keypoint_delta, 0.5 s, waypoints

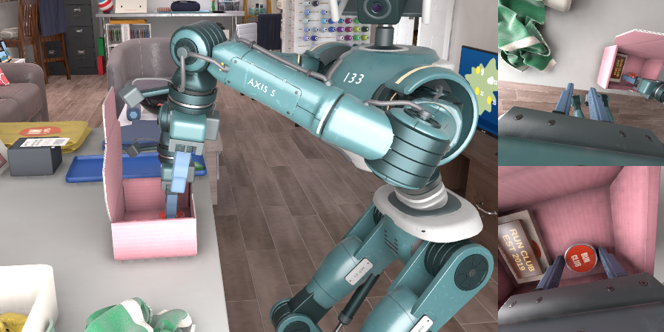R -167 468 1086, -10 100 -1, -15 0 99, 65. L -107 283 795, -19 96 19, -9 -21 97, 28. Base. Camera 485, 0 32 95, 100 0 0

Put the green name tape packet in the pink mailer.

R499439503501499500501499500 L500500500
